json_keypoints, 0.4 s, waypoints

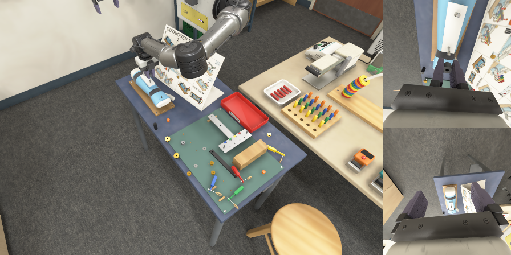R 380 -360 341, 0 0 -100, -100 -1 0, 94. L 411 40 170, 0 0 -100, -100 7 0, 17. Base. Camera 817 871 927, -38 -46 -80, -77 64 -1
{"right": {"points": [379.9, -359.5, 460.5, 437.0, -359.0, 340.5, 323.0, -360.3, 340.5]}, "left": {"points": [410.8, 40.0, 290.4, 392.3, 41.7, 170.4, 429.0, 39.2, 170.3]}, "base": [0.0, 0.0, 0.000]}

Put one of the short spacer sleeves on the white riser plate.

{"right": {"points": [379.7, -359.7, 460.5, 436.8, -359.1, 340.6, 322.8, -360.3, 340.5]}, "left": {"points": [403.5, -43.4, 295.2, 393.2, -42.6, 175.2, 413.6, -44.0, 175.2]}, "base": [-0.2, 0.0, 0.000]}
